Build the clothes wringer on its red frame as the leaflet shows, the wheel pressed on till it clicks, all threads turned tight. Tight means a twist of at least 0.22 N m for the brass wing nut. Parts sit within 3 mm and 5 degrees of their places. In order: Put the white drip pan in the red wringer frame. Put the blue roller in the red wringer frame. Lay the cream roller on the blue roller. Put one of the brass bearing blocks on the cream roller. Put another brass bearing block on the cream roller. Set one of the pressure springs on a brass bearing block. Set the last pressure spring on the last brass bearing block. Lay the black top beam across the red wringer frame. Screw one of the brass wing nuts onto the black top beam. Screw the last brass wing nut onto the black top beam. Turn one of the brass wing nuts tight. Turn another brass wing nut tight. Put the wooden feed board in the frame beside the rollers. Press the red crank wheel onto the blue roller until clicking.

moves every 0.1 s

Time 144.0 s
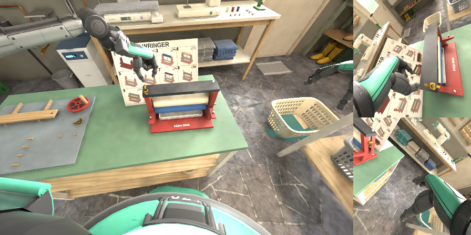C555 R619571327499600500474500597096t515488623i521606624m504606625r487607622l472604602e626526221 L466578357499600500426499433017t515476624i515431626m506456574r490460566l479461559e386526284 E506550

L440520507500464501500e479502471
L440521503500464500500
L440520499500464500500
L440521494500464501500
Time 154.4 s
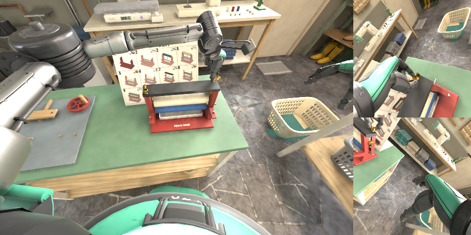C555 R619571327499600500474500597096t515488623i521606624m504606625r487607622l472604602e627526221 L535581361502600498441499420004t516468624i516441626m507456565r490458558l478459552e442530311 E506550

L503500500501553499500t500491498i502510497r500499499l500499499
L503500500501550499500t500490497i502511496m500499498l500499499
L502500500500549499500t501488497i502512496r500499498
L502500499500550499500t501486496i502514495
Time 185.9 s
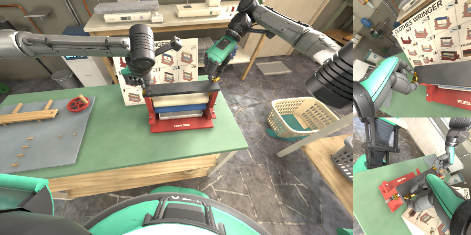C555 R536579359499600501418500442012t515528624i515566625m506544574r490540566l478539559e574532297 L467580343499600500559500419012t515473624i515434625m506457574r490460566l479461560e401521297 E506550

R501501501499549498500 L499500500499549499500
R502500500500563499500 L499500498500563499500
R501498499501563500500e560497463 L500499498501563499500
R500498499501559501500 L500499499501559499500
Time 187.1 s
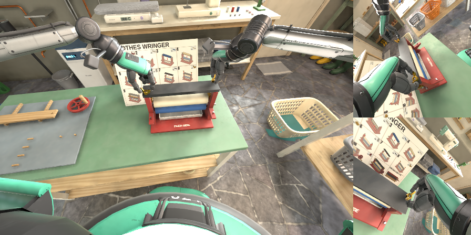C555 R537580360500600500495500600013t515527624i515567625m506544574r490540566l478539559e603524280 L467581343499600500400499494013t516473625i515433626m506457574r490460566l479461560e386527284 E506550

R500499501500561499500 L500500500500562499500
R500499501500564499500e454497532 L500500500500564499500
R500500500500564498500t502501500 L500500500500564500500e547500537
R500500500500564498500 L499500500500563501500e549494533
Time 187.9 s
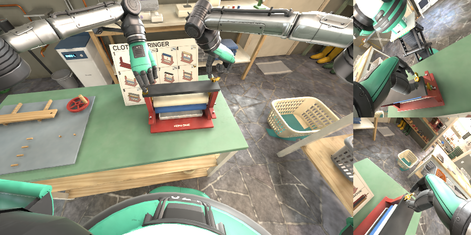C555 R537575360500600500595500531013t515527625i515566625m506544574r490540566l478539559e575518295 L467576342501600499469502595011t514472624i515435625m506457574r490460566l479461560e412526303 E506550

R500495498498449500500e541487481 L499496499500448502500t501500500
R500499498498439500500t499500500e551497475 L499499500500438501500t501501500
R500500498499437501500 L500500500500436500500
R500499499500436501500 L500499500500436500500i500499500
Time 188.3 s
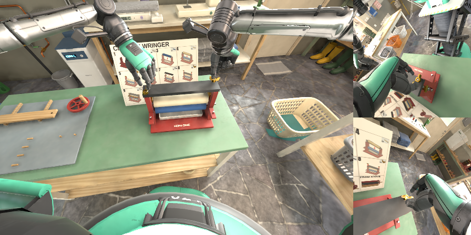C555 R537574360501600499548500588012t516528625i515566625m506544574r490540566l478539559e592515287 L467576343499600500412500547012t515472624i515434625m506457574r490460566l479461560e396526293 E506550

R500500499500438501500e539508472 L500500499500438499500
R500499499500443501500 L500499500500443499500
R500499500500447501500 L500499500501447499500
R500499501500449501500 L500499501501449500500
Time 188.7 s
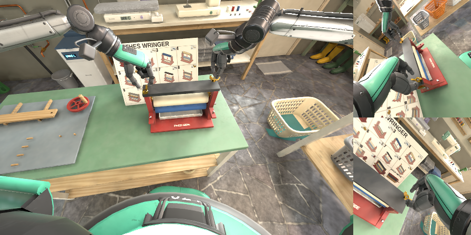C555 R536574360502600500470501595012t515528625i515566625m506544574r490540566l478539559e605519278 L467575343500600499405499470012t515473624i515434625m506457574r490460566l479461560e384525280 E506550

R501499501500451501500 L500500500500450500500
R501499501500451501500 L501500500500451500500
R501500501499450501500e488513513 L501499500501451500500
R500500501499449501500 L500499500501450501500
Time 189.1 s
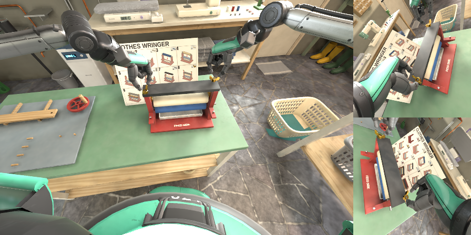C555 R537574360502600500417501555012t515528625i515566625m506544574r490540566l478539559e604525279 L467575342500600499445499416012t515473624i515434625m506457574r490460566l479461560e382524277 E506550

R500499501499446501500 L499499501500446501500
R499501500499442501500 L500500501500441501500
R499500500499440501500e444504535 L500500501500439501500
R500500500499440500500 L500500500500440502500e543490541
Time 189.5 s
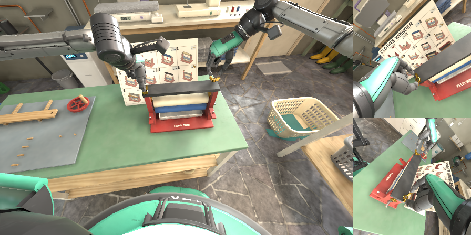C555 R537574360500600501402501481012t515528625i515566625m506544574r490540566l478539559e588529291 L467575343502600499520499402012t515473624i515434625m506457574r490460566l479461560e391522289 E506550

R500504499499453500500 L499505500500454502500
R499514498499475499500 L500514499500475502500
R500517499499504499500 L500517499500504502500
R500511500500531498500 L500511499500531501500
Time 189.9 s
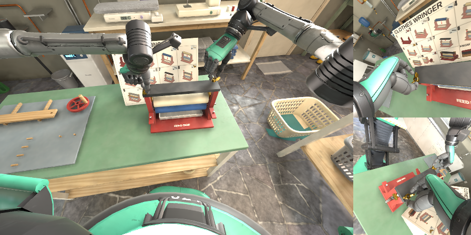C555 R536579360500600500416500446012t515528625i515566625m506544574r490540566l478539559e574530296 L467579342500600499555499416012t515473624i515434625m506457574r490460566l479461560e400522296 E506550

R501503499501549499500e562501474 L500502499500549500500
R501498498501558500500 L500499498500558500500
R500498499501561501500 L500499498501561499500
R500498500501558501500e542483468 L500499500501558499500
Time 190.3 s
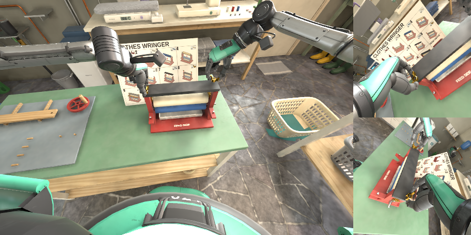C555 R537580360502600500401502516013t514528625i515567626m506544574r490540566l478539559e597530285 L467580342499600499485498401013t516473624i515432625m506457574r490460566l479461560e386524283 E506550

R499498500501554501500 L500499500501554498500i500502500
R500498500501550501500 L500499500501550498500
R500499499502547501500e510477488 L500499500501547498500t499500500i500503500
R500499499502546500500 L500499501501546499500e503502505
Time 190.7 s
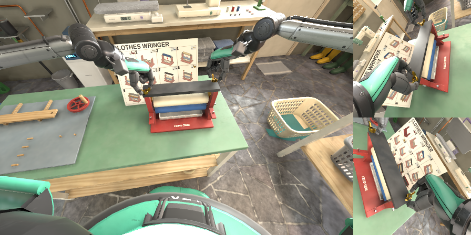C555 R537579360501600500435501576013t514527625i515566625m506544574r490540566l478539559e605521278 L467580342499600499425499434013t516473624i515432626m506457574r490460566l479461560e381526277 E506550

R500499499501545500500e494475501 L500499500500546499500
R500499500501545500500t502500500 L500498500500546499500t498499500
R500500500501547500500t502500499 L500500500500547499500e518502524
R500500500500553499500e472489521 L500500500500553499500
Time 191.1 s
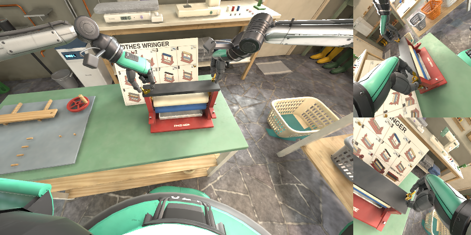C555 R537579360500600500492500600013t514527624i515567626m506544574r490540566l478539559e602513279 L467580342500600499400500492013t515473624i515433626m506457574r490460566l479461560e386527283 E506550

R500500501500559499500t502501499 L499499500501559500500i500502499
R500498502501563499500e453493530 L500499500501563500500
R500500501500564498500t502501500 L500501500500563500500
R500500500500564498500e445505527 L500500500500564500500t499499500i500502500
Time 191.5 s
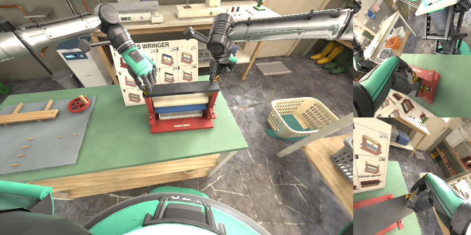C555 R537580360499600500568500573014t515526624i515566625m506544574r490540566l478539559e586512290 L467581342501600500427501568012t515473624i515434625m506457574r490460566l479461560e401528297 E506550

R500499499500558499500t502503500 L500498500500558501500
R499488499500537499500 L500489500500537501500
R500481499499515499500 L500482500500515502500
R500482499 L500484500t499498500i501500500
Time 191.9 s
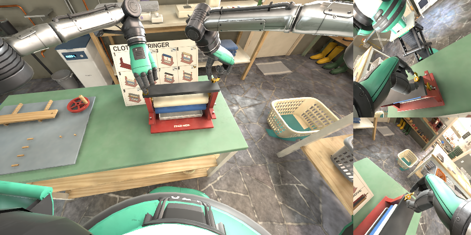C555 R537577360500600500596500527013t515527624i515566625m506544574r490540566l478539559e573514295 L467578342501600499473501596012t514473625i515435625m506457574r490460566l479461560e412527304 E506550

L500493499t500499500i500499500
Rt499500500 Lt501500500
Lt501501500
Rt499499500 L500500500500500500500
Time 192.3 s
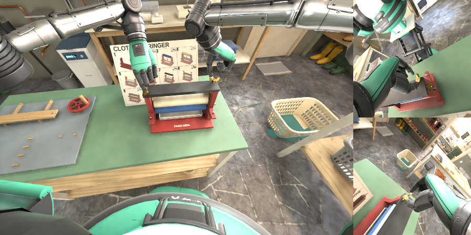C555 R537575360500600500596500527012t516528624i515566625m506544574r490540566l478539559e573513295 L467576342500600499473501596011t515472625i515434625m506457574r490460566l479461560e413527304 E506550

hold
R500499499500495500500 L500499499500495500500
R500500499500474501500e521492491 L500500500500473500500e481499491
R500500500500452501500 L500500500501451500500
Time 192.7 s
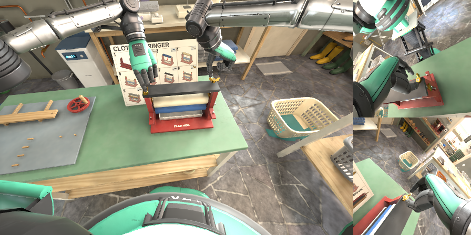C555 R537575360500600500592500539012t515527624i515566625m506544574r490540566l478539559e576512294 L467576342500600499461501592012t515473625i515434625m506457574r490460566l479461560e410527303 E506550

R500499498500439501500 L499499499500439500500e452499469
R499498498500437501500 L500498498500437500500
R499498498500437501500e547504471 L500498499500436500500
R500500499501438501500 L501500499500438499500
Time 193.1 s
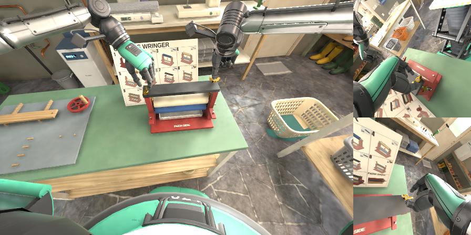C555 R536575360500600499532501595012t515527624i515566625m506544574r490540566l478539559e595511284 L467576343498600500405498531012t515473625i515434625m506457574r490460566l479461560e393526291 E506550

R500499500501442501500 L500500500500443498500
R501500500501448501500e523512482 L500500500501448499500e477495471
R500499500501451501500 L500499500501451499500
R501499501500453501500 L501499500501453499500
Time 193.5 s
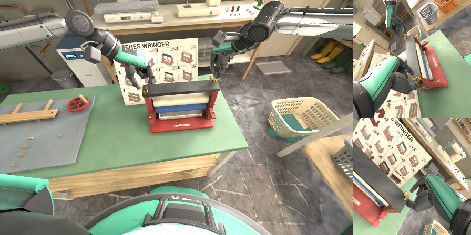C555 R536574359501600500459500591012t515527624i515566625m506544574r490540566l478539559e605515277 L467575342499600500409499458012t515473625i515434625m506457574r490460566l479461560e383524279 E506550

R500499501500454501500 L501499500500454499500
R500500501500454501500e495531510 L500500500500453500500
R500500500500452501500 L500500500500451500500
R500500500500449500500 L500499500500448500500
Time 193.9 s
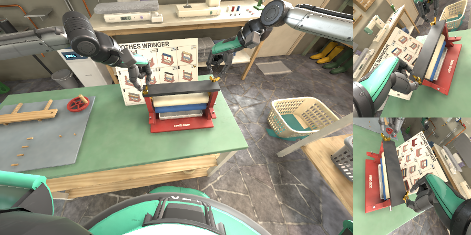C555 R537574360501600500412500548012t515527624i515566625m506544574r490540566l478539559e603525280 L467575342500600500453500412012t515473625i515434625m506457574r490460566l479461560e382522278 E506550

R500500501500443500500 L500500501500444501500
R499501501500439500500 L499500501500440501500
R499501500499438500500 L500500501500438501500e543491543
R499503499499444500500 L500502500500444501500
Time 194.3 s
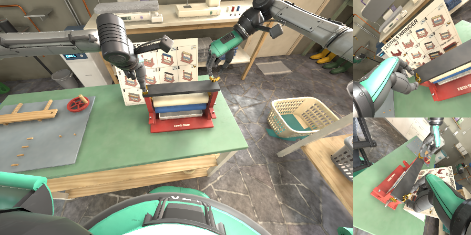C555 R537575360499600501405500470012t515527624i515566625m506544574r490540566l478539559e585530292 L467575343501600500530500405012t515473625i515434625m506457574r490460566l479461560e393520291 E506550

R500510499500465499500 L500510499500464502500e530498525
R500518499500486499500 L500518498e515503512
R501515499 L500514498
hold
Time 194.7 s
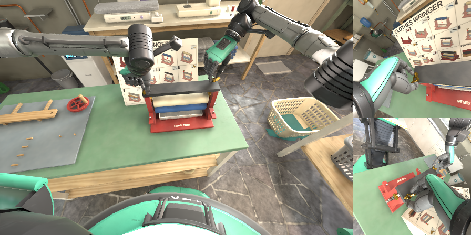C555 R536580359499600500418499442012t515527624i515566625m506544574r490540566l478539559e573532297 L467580342500600500558500419012t515473625i515434625m506457574r490460566l479461560e401520297 E506550

L500500500
hold
hold
hold
R501499500500508499500t500502500i500498500 L500500500500521500500t500498500i500501500
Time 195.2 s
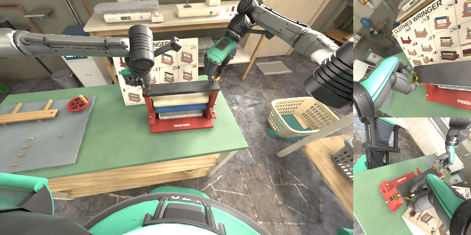C555 R536580359499600500418500442012t515527624i515566625m506544574r490540566l478539559e573532297 L467580342500600500558500419012t515473625i515434625m506457574r490460566l479461560e401520297 E506550

R501499500500515499500t500507499i501492498r500500499e522498492 L500500500499542499500t500494499i500505499m500500499r500500499l500500499
R501500499500520500500t500501500i500499500r500499500 L499499500500553499500t500498500i500501500m500499500r499500500l501500500
R499499499500520500500t500506498i501493498r500500499 L500499499500555499500m500500501r499500500e464505463
R500499499500520500500t501513496i502487496m500500497r500500497l501500497 L500499499501556499500m500500501r500500501
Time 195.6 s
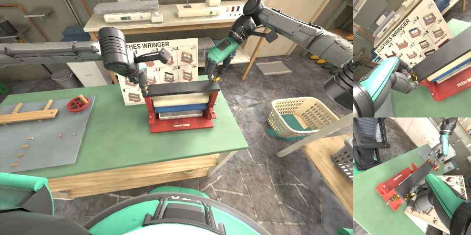C555 R537580360501600500407501463008t514530624i516562625m506544574r490540566l478539559e582531294 L467580343500600499499499400010t516471625i515435625m506456574r490460566l479461559e388522286 E506550

R500500500500520500500 L500499499501556499500i500501500
R501500500500519501500m500500497r500500497 L500500500501552499500
R501500499500518501500t503511497i501491497m500500497r500500497l501500498 L500500500501549499500t498500500i500502500
R501500500501517501500t503506499i500495499m500500497l501500498 L500500500500547498500e498501498
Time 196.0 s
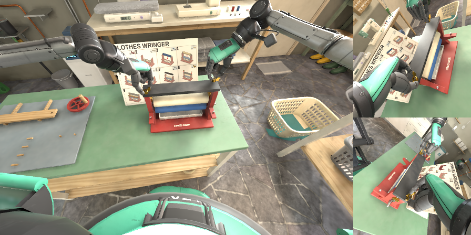C555 R537580360500600500401500489004t512532623i516559624m507544570r490540562l479539556e591532289 L467581342499600500433499426010t516471625i515435626m506457575r490460567l479461560e382524277 E506550

R500500500501516500500t504504500i500497500m500500497r500500497l500500498e516496490 L500500500500546498500t498500499
R500500500500520500500t505503500i500498500m500500497l500500498 L500500500500547499500i500503499
R501500500500532500500t505503500i500499500r500501498l500501499 L500499500500549499500
R501501500500543500500t504503500m500500499r500502500 L500500500500549499500
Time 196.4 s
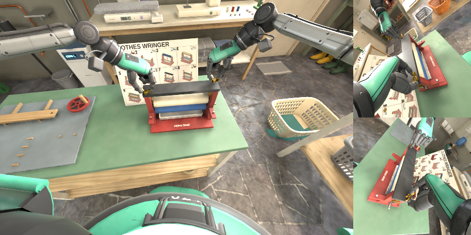C555 R537580360501600500402501519005t511531624i516560625m507544567r490540559l479540554e598531284 L467581342499600500402499481010t515471624i515436625m506457575r490460567l479461560e385525282 E506550

R501500500501545500500t504502500m500500501l500501501e525485478 L500499500500546499500t498500500
R501500500501541500500i499499500m500500503r499500502l500500502 L501500500500542499500t498501500
R501500500501536501500t506500500i499502500r499500502 L500500500500537499500t500496499i501506498m500500499r500500499l500500499
R502500501501530501500m500500503r500499503l500499502 L500500500500529500500t501490498i502511497m500500497r500500497l500500498
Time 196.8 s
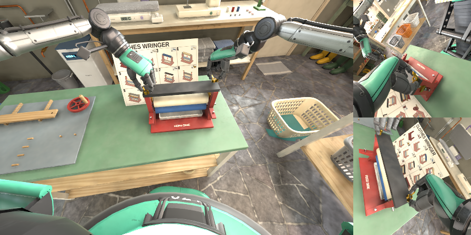C555 R536580360500600501427500569006t507531623i517560625m507544569r490541561l479540555e606525278 L467581342501600500408501539010t516471624i515436625m506457575r490460566l479461560e394528292 E506550

R502500501500518500500 L500499500500517500500t500486497i502514496l500500497
Ri498503500m500500502l501500502 Lm500500497r500500497
Rr500500501 Lt498490497m500500497r500500497l501499497
Rt510499501 Lt498494498i502509498m500500497r500500497
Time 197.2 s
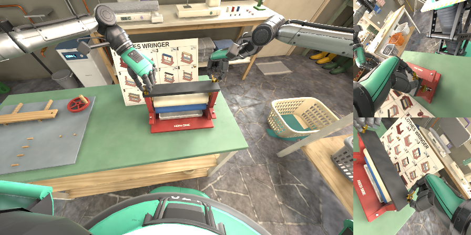C555 R536580360500600500438500579006t505531623i517561624m507544571r490540563l479540557e606524277 L467581342501600500414501552005t518467624i515438625m506456571r490460563l479461556e397528294 E506550

Rt510500501m500500501r500500501l500500501 Lt498497499i501506499m500500497r500500497l501499498
Rt510501501i498501500 L500500499500508501500t497499499i500504499m500500497r500500497l500500498
Rt510503501i498499500m500500499r500500499l500500499 L500500500500518501500t497499500m500500497r500499498l500499499
Rm500500497r500501498l500500498 L500500500500525501500t497499500i500504499m500500499r500498500e520498515
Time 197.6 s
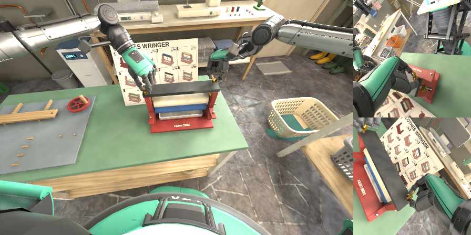C555 R536580360500600500438500578005t505532623i517561625m507544572r490540564l479540558e606524277 L467581343500600500420500561007t518468624i515437625m507456567r490460559l479460554e399528296 E506550

Rt510502501r500500497 L500500500500527500500t497500500i500501499m500500501r500499502l500500502
Rt510501501i498500500r500500498l500500498 L500500499500521500500m500500503
Rt510500501i498501500l500500499 Lm500500503r500500502l500501502
Rm500500501r500500501 Lm500500503r500500502l500501502
